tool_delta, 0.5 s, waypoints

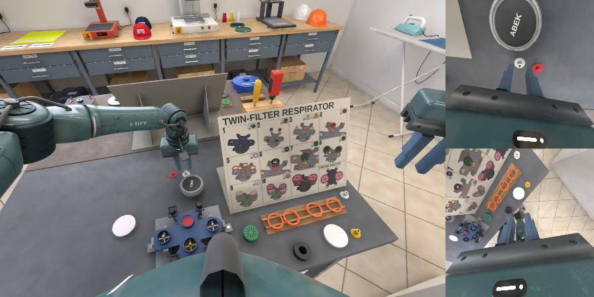R 330 253 221, 0 100 0, 92 0 -38, 21. L -135 520 440, 0 100 0, -99 0 -13, 26. Base. Head 0 45. Camera 571, 0 70 71, 100 0 0

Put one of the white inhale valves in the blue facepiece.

R500500500 L499500526 B500500500
